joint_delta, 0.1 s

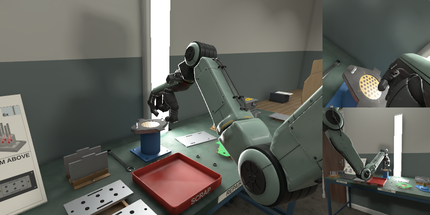R joints 0 26 103 14 -90 -16, 704 71 150, 7 3 -100, 93 36 8, 25, tips 22 26 129, 22 87 130, 8 52 90, -14 48 80. Torso joints 667. Base. Camera 54 292 396, 91 -30 -28, -32 -95 0

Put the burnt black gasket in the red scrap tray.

R498497493499511499501t500500500i500500500m501500500r500500500 B500500500
